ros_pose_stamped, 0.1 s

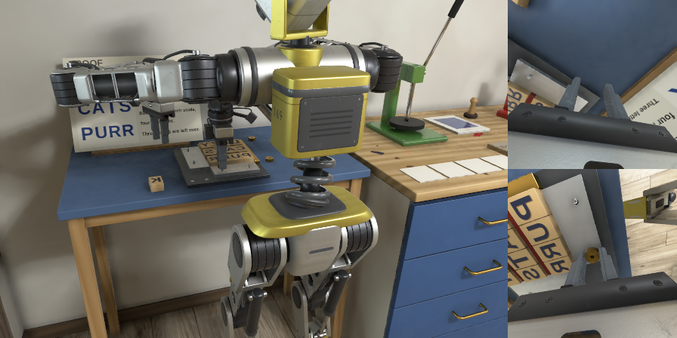R 230 133 49, 0 0 -100, -100 7 0, 24. L 408 280 78, 0 0 -100, 91 42 0, 42. Base. Camera -779 378 490, 87 -29 -41, -32 -95 1
right_pose: {position: {x: 0.2296, y: 0.1326, z: 0.0491}, orientation: {x: 0.683, y: -0.730, z: 0.001, w: 0.001}}
right_gripper: {position: 0.0238}
left_pose: {position: {x: 0.4084, y: 0.2805, z: 0.0781}, orientation: {x: 0.540, y: 0.842, z: -0.001, w: 0.002}}
left_gripper: {position: 0.0415}
base: {forward: 0.0000, left: 0.0000, turn_left: 0.000}

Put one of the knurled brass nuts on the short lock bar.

right_pose: {position: {x: 0.2296, y: 0.1321, z: 0.0410}, orientation: {x: 0.683, y: -0.731, z: 0.001, w: 0.001}}
right_gripper: {position: 0.0140}
left_pose: {position: {x: 0.4082, y: 0.2804, z: 0.0775}, orientation: {x: 0.540, y: 0.842, z: -0.001, w: 0.001}}
base: {forward: -0.0001, left: 0.0000, turn_left: 0.000}
